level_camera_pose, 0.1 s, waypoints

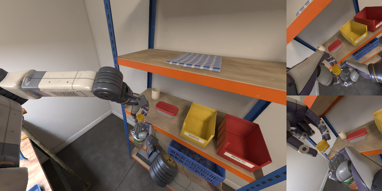R -38 414 316, -81 29 52, 54 0 84, 29, tips 16 22 123, 20 65 124, 4 66 124, -12 74 120, -27 88 110. L -14 315 301, 2 100 -2, -61 0 -79, 40, tips 15 -19 124, 24 -74 125, 7 -74 125, -10 -41 66, -21 -39 59. Base. Head 11 34. Camera 1509, 0 56 83, 100 0 0
R490603329419529552554500584029t500500500i500500500m500500500r500500500l500500500 L497579325502600498439500421040t500500500i500500500m500500500r500500500l500500500 B500500500 E500500

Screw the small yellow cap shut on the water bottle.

R491603329420529552555500584014t502529492i500486496m500489495r501494499l500501500 L497579326502600498459499409039i500501500m500502500 E500497
